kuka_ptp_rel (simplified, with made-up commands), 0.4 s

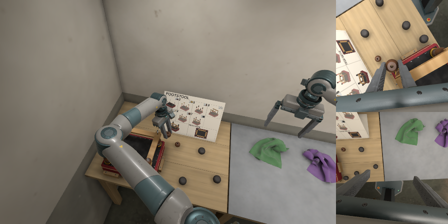R joints 113 9 -90 80 -68 97 -108, 603 32 516, 0 0 -100, 0 -100 0, 128. L joints 88 76 -99 88 -75 79 -92, 532 544 231, -5 -25 -97, -98 19 -1, 35. Torso joints 840. Base. Camera -44 301 1176, 59 25 -76, 42 -91 3

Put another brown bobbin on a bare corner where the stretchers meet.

R: PTP_REL {A1 -0.05, A2 0.01, A3 -0.02, A4 -0.11, A5 -0.03, A6 0.01, A7 -0.12}
L: PTP_REL {A1 2.13, A2 2.08, A3 1.72, A4 -0.49, A5 0.18, A6 4.40, A7 -1.51}
L: GRIP(25.1)
